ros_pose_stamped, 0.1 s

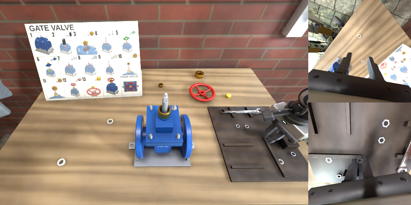R 367 -399 12, 1 0 -100, 96 27 1, 14. L 301 284 273, 0 0 -100, 87 50 0, 43. Base. Head 0 49. Camera 119 0 476, 66 0 -75, 0 -100 0
right_pose: {position: {x: 0.3667, y: -0.3992, z: 0.0121}, orientation: {x: 0.606, y: 0.796, z: 0.001, w: 0.004}}
right_gripper: {position: 0.0143}
left_pose: {position: {x: 0.3014, y: 0.2838, z: 0.2734}, orientation: {x: 0.501, y: 0.865, z: 0.000, w: 0.000}}
left_gripper: {position: 0.0427}
base: {forward: 0.0000, left: 0.0000, turn_left: 0.000}
head: {pan: 0.000, tilt: 0.849}

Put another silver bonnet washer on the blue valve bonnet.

right_pose: {position: {x: 0.3637, y: -0.3988, z: 0.0166}, orientation: {x: 0.606, y: 0.796, z: -0.001, w: 0.000}}
right_gripper: {position: 0.0113}
left_pose: {position: {x: 0.3011, y: 0.2837, z: 0.2736}, orientation: {x: 0.501, y: 0.865, z: 0.001, w: 0.001}}
base: {forward: -0.0001, left: 0.0000, turn_left: 0.000}
